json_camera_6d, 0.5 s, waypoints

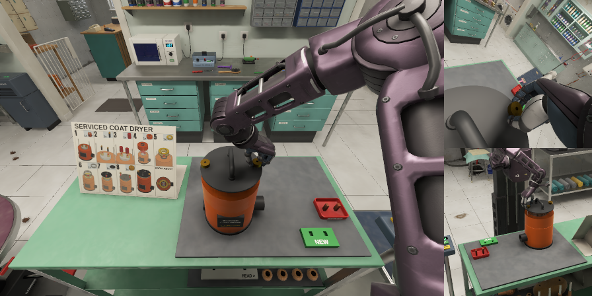R 100 41 512, 0 75 66, 95 -20 23, 22, tips 12 23 104, 21 58 106, 4 57 106, -8 34 48, -18 34 43. Base. Camera 653, 0 -75 -66
{"arm": {"position": [0.100, 0.041, 0.512], "rotation": [-0.302, -0.630, 0.715, 0.953, -0.200, 0.226], "gripper": 0.022, "thumb": [0.012, 0.023, 0.104], "index": [0.021, 0.058, 0.106], "middle": [0.004, 0.057, 0.106], "ring": [-0.008, 0.034, 0.048], "little": [-0.018, 0.034, 0.043]}, "base": [0.000, 0.000, 0.000]}

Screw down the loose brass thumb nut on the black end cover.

{"arm": {"position": [0.101, 0.040, 0.511], "rotation": [-0.240, -0.641, 0.729, 0.971, -0.160, 0.179], "gripper": 0.034, "thumb": [0.012, 0.016, 0.104], "index": [0.020, 0.063, 0.105], "middle": [0.005, 0.064, 0.105], "ring": [-0.008, 0.034, 0.053], "little": [-0.017, 0.033, 0.048]}, "base": [0.000, 0.000, 0.000]}
